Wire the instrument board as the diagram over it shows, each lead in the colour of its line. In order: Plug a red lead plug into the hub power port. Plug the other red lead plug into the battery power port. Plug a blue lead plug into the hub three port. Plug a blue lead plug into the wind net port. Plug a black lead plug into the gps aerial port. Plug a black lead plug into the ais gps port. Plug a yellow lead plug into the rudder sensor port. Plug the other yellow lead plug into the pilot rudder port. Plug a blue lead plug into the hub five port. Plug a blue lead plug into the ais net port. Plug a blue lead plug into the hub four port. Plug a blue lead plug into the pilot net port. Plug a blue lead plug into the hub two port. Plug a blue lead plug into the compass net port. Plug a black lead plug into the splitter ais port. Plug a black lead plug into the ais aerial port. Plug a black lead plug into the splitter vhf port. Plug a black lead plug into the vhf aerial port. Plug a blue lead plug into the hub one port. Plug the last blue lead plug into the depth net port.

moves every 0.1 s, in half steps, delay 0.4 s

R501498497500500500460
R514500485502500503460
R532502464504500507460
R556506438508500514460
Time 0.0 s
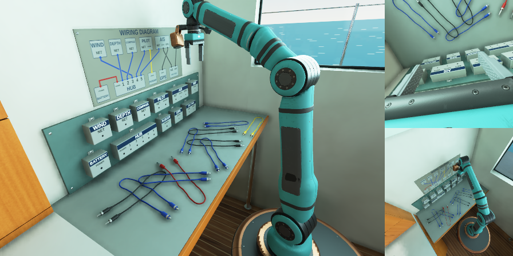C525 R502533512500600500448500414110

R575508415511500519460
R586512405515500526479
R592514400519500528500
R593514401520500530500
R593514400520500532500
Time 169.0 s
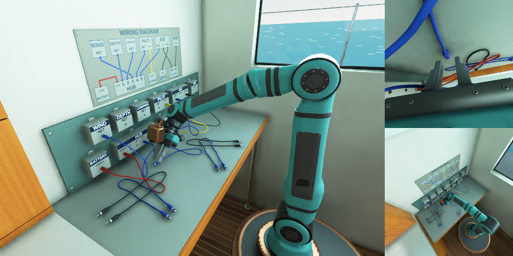C525 R454624434457571444579500439025

hold
R500500500500502500475
hold
hold
R500500500500500500500
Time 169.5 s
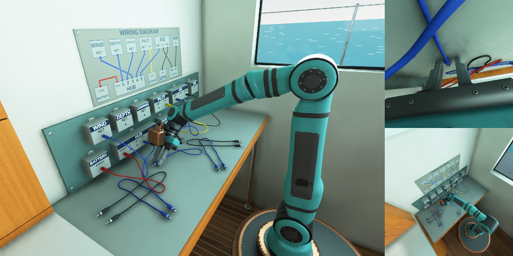C525 R454628434457571444579500439025

hold
hold
R506472508
R509442515500502500500
R513402523501516502500
R514378524501532502500
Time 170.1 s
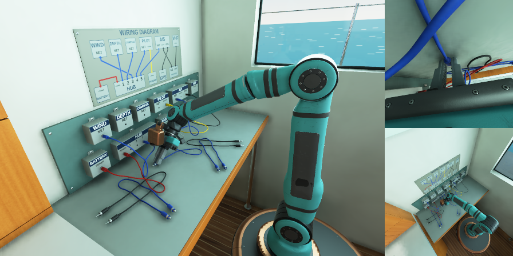C525 R454628434456571444579500439011

R512366524500550500500
R508366525500562500500
R506374525500568500500
R507384532500572503500
R513396542501572503500
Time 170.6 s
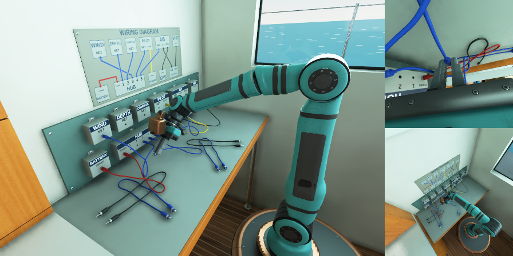C525 R456614437451571449573500431011

R521408554501574503500
R526426569502572501500
R532442581502574501500
R537462593502572500500
R541478602502574500500
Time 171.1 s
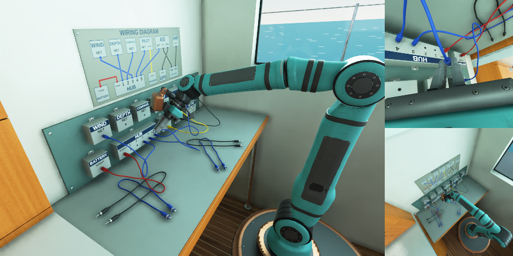C525 R457590444433571476533500406011

R542492613502572500500
R538502623502572500500
R516510630502562500500
R491514629502550499500
R469516607502530499500
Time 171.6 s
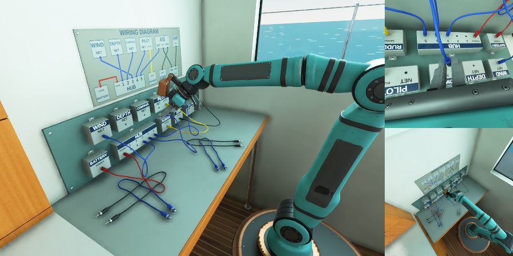C525 R464581461430570511484500401011

R457514575502516499500
R467508539
R481504516
hold
hold
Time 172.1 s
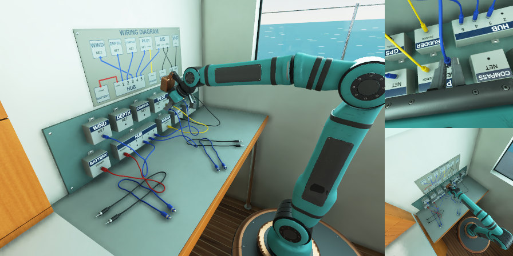C525 R464583485438570535450500413011

hold
hold
hold
R500498500
hold
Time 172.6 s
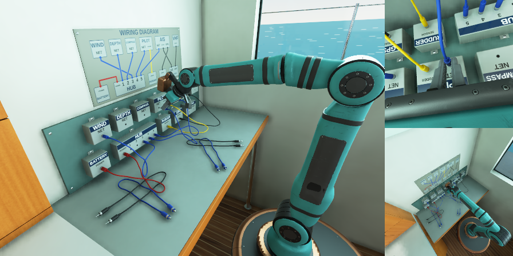C525 R461583488439570537449500414011

hold
R500498500
R497498502
R492498507
R491498508
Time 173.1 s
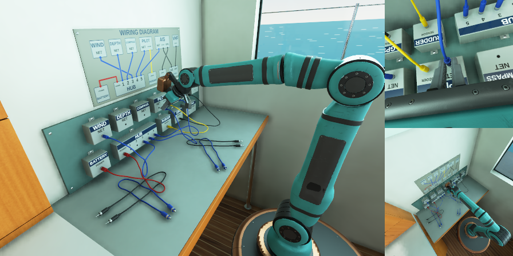C525 R460584488439570537449500414011

R488498507
R490498506
R488498507
R488498507
R486498508
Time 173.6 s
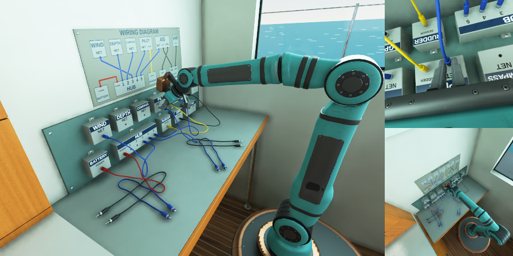C525 R459584489439570537449500414011

R485500507
R482502509
R482502509
R502498499500500500500
R502498499501500502500
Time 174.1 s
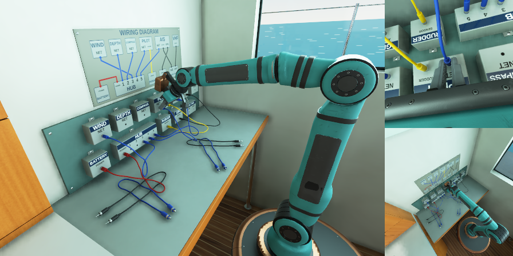C525 R457584491440571537449500414011

hold
hold
hold
hold
R499498498501500502500
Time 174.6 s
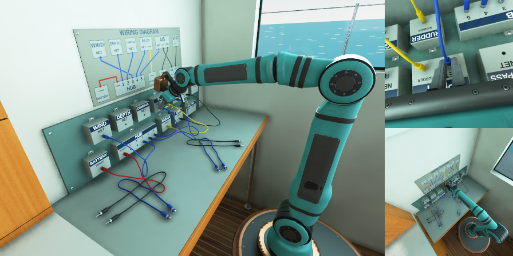C525 R456584491440571537448500414011

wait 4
R501498497500498500513
hold
hold
R502498499
R505494497
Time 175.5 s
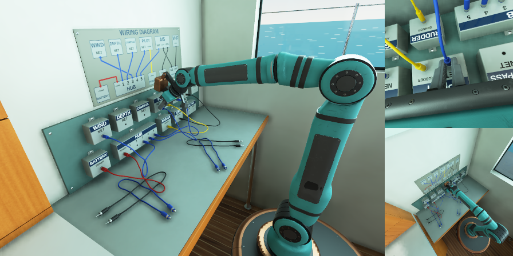C525 R456584491439570537448500414011

R519478489499500503500
R536460479
R562442463499496503500
R583438451500492500500
R600444441500482500500
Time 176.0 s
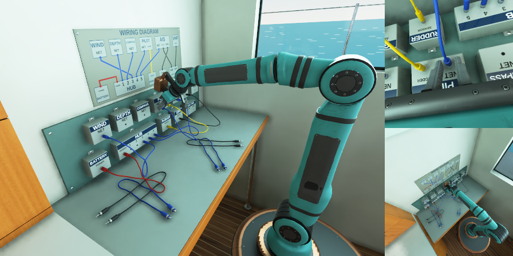C525 R456584491439570537449500414024

R608458436500476500500
R613474432499468498500
R615486430499464498500
R615496429499460498500
R616500429500456500500
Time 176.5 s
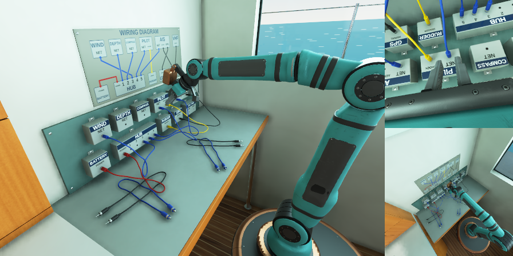C525 R470574483436570533454500411024

R618504428500454500500
R618506428500454500500
R619506429498454498500
R618508429498454498500
R620506429498454498500
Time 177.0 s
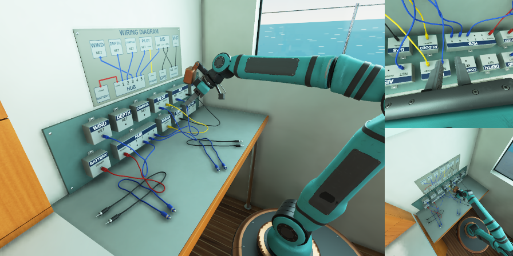C525 R493572469430570516478500402024

R620506428500456498500
R619506428500460498500
R618508430500464498500
R603508438498470498500
R586506450499476498500
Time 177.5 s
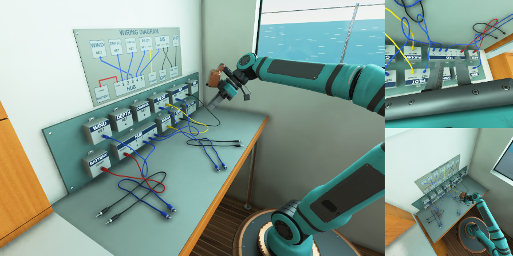C525 R517573455429570493510500400024

R555504468
hold
hold
hold
hold
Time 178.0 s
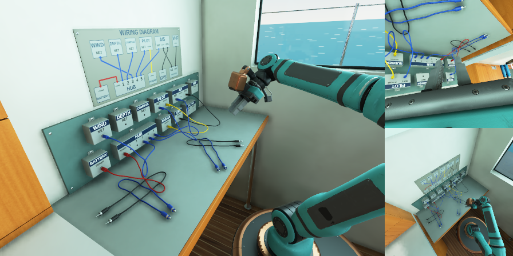C525 R537574442432570478531501405024

hold
hold
hold
R503498503
hold
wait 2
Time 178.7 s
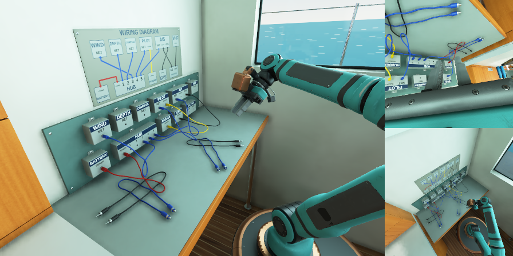C525 R539575441433571476533500406024

hold
R493516495500486500500
R484532490500472500500
R477550487500452500500
R474556485500442500500
R474558485500434500500
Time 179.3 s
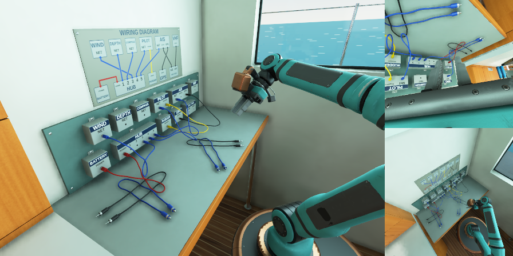C525 R540575441433571476533500406024

R476556486500432500500
R479552487499430502500
R481552488499432501500
R482552489497432500500
R483552488499432498500
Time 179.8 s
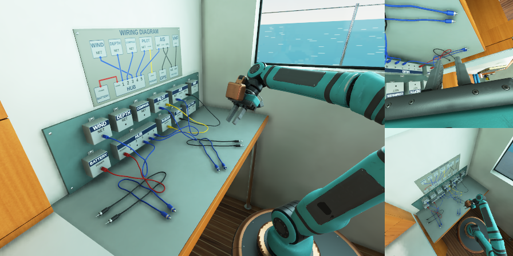C525 R535585438445571456563500422024

R484554489499430498500
R483556488500430500500
R485562489500430500500
R484566488500434500500
R486564488500448500500
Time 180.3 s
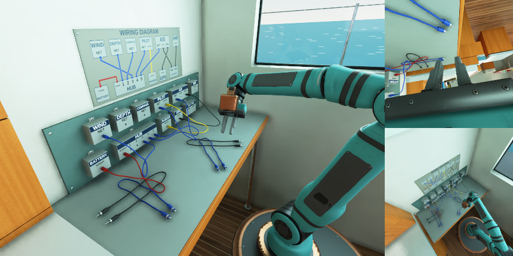C525 R531596436472571435592500460024

R487558491500466500500
R492538494500482500500
hold
hold
hold
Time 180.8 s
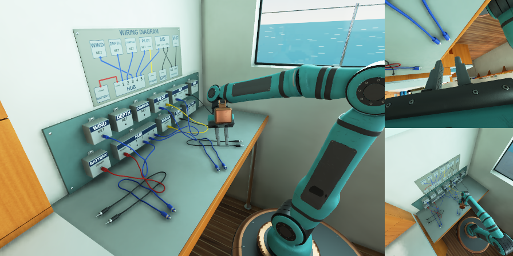C525 R527609434503571429600500504024

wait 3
R500498498
hold
hold
R505516484500494502500
R509534469500490502500
R510560455500482502500
R512574449500480500500
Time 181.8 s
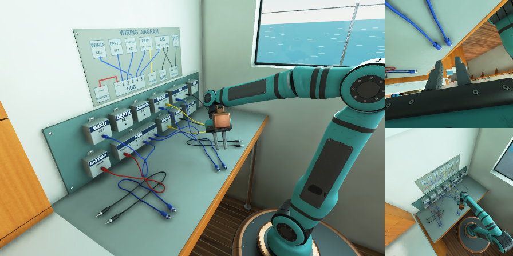C525 R526612433507571430600500509024

R509572461500482500500
R506560475
R504536489
hold
hold
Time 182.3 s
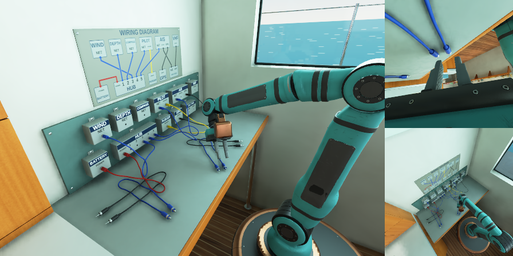C525 R528622427513571430598500518024

R500500498500502500476
hold
hold
R500500498
hold
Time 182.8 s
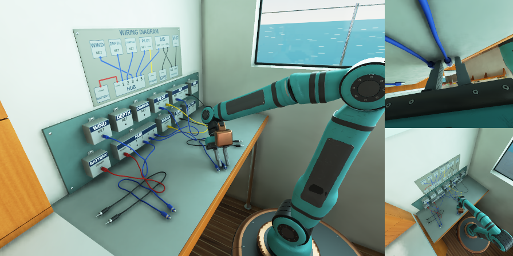C525 R528628425515570431598500521024

hold
R500468498
R498434500502502500500
R493390505502508500500
R488364510500518500500
R480348517500526500500
R477342518498530500500
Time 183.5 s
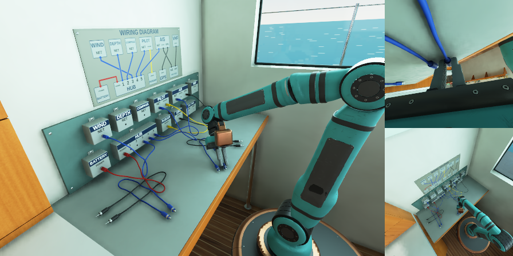C525 R528626425514570430598500520012

R471342522498534500500
R468344523500536500500
R467344527502538500500
R466342526506540500500
R465342526506542500500
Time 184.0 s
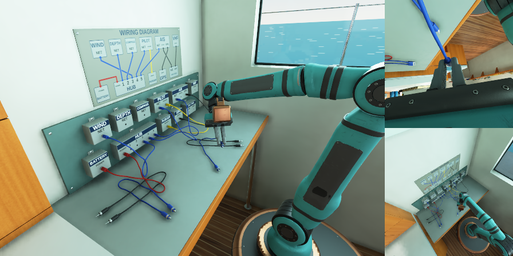C525 R525599427505571430600500507012

R465340526504544502500
R464340526496546503500
R466340529487548507500
R464340527474550512500
R466338528466550517500
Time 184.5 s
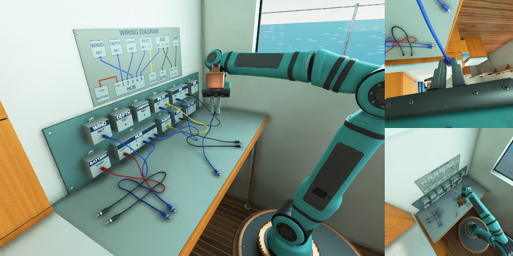C525 R518571432489573432599499483012

R464338527463552521500
R465336528467552523500
R463336528473554522500
R464336529478554521500
R464336529481554521500
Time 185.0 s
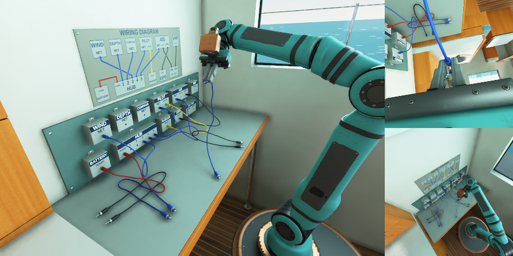C525 R511540438464566434588500452012

R462340527484554521500
R450358515490554518500
R440390497494554511500
R436466474500552504500
R443542453501552498500
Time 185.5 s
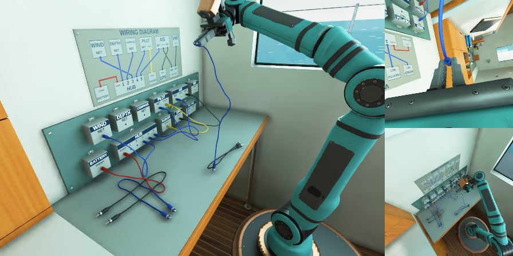C525 R503505444431545444563500422012

R455600444503550493500
R463626444505550487500
R464636452505548483500
R462642461504548480500
R458646471501546480500
